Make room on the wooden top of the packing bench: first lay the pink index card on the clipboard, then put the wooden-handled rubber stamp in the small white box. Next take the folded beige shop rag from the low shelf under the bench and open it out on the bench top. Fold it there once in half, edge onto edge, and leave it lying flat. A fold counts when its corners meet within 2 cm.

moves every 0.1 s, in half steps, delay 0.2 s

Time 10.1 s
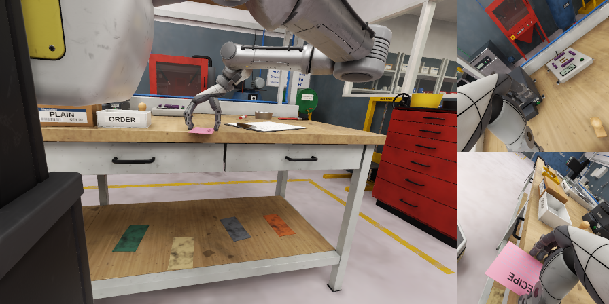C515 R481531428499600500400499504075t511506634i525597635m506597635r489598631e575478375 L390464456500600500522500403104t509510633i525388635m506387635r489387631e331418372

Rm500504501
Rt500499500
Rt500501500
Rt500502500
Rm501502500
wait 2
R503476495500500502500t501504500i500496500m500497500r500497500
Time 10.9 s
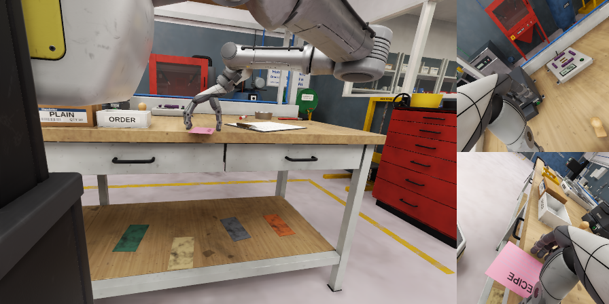C515 R481531428499600500400498504086t510500634i525602635m507603635r489602631e575478375 L390464456500600500522500403104t509510633i525388635m506387635r489387631e331418372

R510456492501500506500t501507500i500493500m500493500r500493500
R529464482499498516500t502510500i500490500m500489500r500490500
R545484472500498529500t502510500i500490500m500489500r500490500
R555494470501500535500t502511500i500490500m500489500r500490500
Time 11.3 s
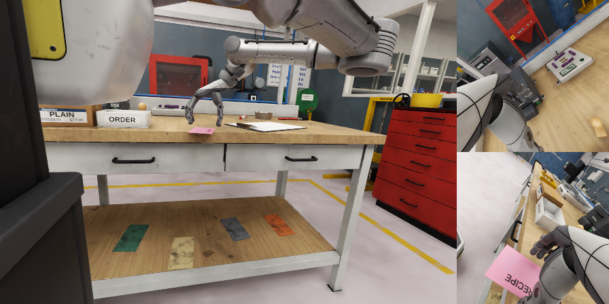C515 R482525427495600501400495503075t511505634i525596635m507598635r489597631e577474374 L390464456500600500522500403104t509510633i525388635m506387635r489387631e331418371

R557498471501502535500t502511500i500490500m500490500r500490500e535478427
R555500472501500535500t502509500i500495500m500490500r500494500e527490435
R549502473499500535500t500502500i500495500m500495500r500495500e520516440
R534508476499500535500t500502500i500496500m500496500r500496500
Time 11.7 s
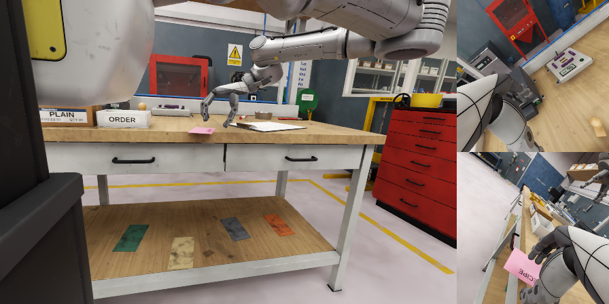C515 R495524420467594502406467503045t514521634i525582635m507582635r489583631e587467354 L391463455500600500522500403104t509510633i525388635m506387635r489387631e331419371

R517516482501500535500t500499500i500499500m500499500
R500526490501500535500t501516497i499492498m500495498
R485532495499498535500t500500501i500499500m500499500e477620480
R473530498500498531500t500499500e466624485
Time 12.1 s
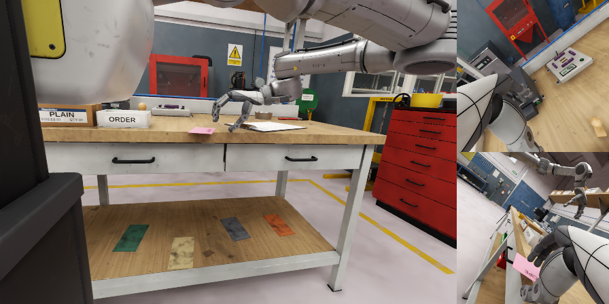C515 R499526417447584503416447503041t514522634i525579635m507578635r489579631e589475346 L390464456500600500522500403104t509510633i525388635m506387635r489387631e331418372

R467524499502500526500t499495501m500502501e465598491
R463516498
R461508498499500504500
R457502499
